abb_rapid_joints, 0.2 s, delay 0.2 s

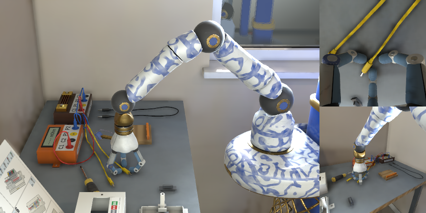R joints 1 41 -1 91 0 47 151, 572 -15 -1, 0 0 -100, -89 -45 0, 28, tips 0 -22 132, 19 11 132, -19 11 132. Torso joints 455. Base. Camera 757 1198 833, -22 -87 -44, -97 24 1
MoveAbsJ [1.3,41.4,-0.6,91.4,0.4,47.1,151.3], vmax, fine, tool0;
g_MoveTo 28.4;
Set_thumb [0.0,-22.3,132.2];
Set_index [19.1,11.3,132.1];
Set_middle [-19.1,11.1,132.0];
Set_torso [454.9];
Set_base [0.0,0.0,0.0];

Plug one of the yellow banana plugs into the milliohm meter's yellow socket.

MoveAbsJ [1.3,41.8,-0.6,91.3,0.3,47.0,151.2], vmax, fine, tool0;
g_MoveTo 15.0;
Set_thumb [0.0,-17.6,132.4];
Set_index [12.1,6.7,132.2];
Set_middle [-12.2,7.5,132.2];
Set_base [-0.1,0.1,0.0];
